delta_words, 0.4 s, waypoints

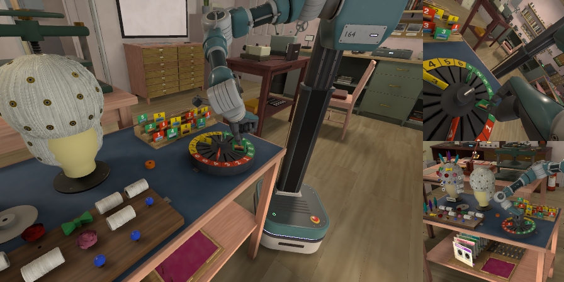R 111 333 587, 17 98 4, 50 -12 86, 0, tips 16 39 124, 17 51 126, 6 45 62, -10 43 56, -22 42 51. Base. Camera 414, 2 50 87, 100 -4 0

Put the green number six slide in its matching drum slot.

R right 4 down 10 near 2 tipaway 2 tipleft 4 open 1t503513495i501489496m500499501r500500500l501499501 B500500500
